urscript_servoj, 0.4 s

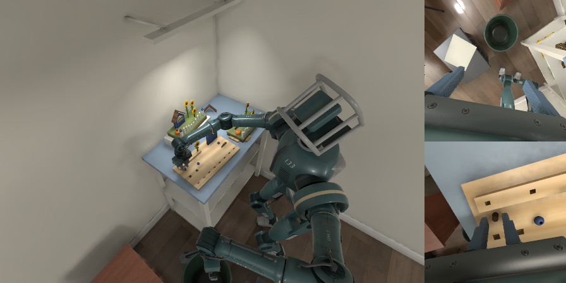R joints 77 24 -78 55 -103 88 -101, 605 -198 54, 1 0 -100, -74 -67 -1, 26. L joints -38 129 37 96 119 -81 28, 459 341 239, 0 0 -100, 0 -100 0, 110. Torso joints 410. Base. Camera 427 508 1060, 0 -66 -75, -100 7 -6
servoj([1.3475, 0.4128, -1.3690, 0.9680, -1.8032, 1.5370, -1.7685]) # right
rq_move(195) # right
servoj([-0.6558, 2.2507, 0.6474, 1.6712, 2.0837, -1.4058, 0.4806]) # left
rq_move(0) # left
set_torso([0.410])
set_base([0.000, 0.000, 0.0000])

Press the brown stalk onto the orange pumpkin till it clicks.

servoj([1.3269, 0.3987, -1.3771, 0.9393, -1.8090, 1.5145, -1.7804]) # right
set_base([0.000, 0.000, -0.0004])
